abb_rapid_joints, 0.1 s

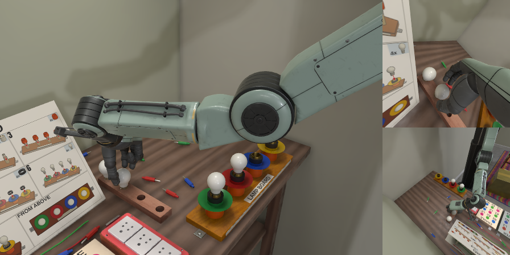R joints -2 43 42 -37 -85 92, 746 -98 929, 0 0 -100, 6 -100 0, 57, tips 19 18 148, 31 94 150, 8 94 150, -13 48 79. Torso joints 787. Base. Camera 347 495 1447, 28 -83 -48, -95 -32 1
MoveAbsJ [-2.1,42.6,42.0,-37.2,-84.8,92.0], vmax, fine, tool0;
g_MoveTo 57.0;
Set_thumb [19.1,17.8,148.3];
Set_index [31.3,93.9,149.6];
Set_middle [8.2,94.0,149.7];
Set_ring [-13.3,48.4,79.4];
Set_torso [787.1];
Set_base [0.0,0.0,0.0];

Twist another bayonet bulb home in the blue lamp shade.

MoveAbsJ [-2.1,42.9,40.1,-37.3,-83.4,93.0], vmax, fine, tool0;
Set_thumb [18.8,17.7,148.3];
Set_index [31.3,94.0,149.5];
Set_middle [8.2,94.2,149.7];
Set_ring [-13.3,49.0,78.8];
Set_base [-0.1,0.0,0.0];
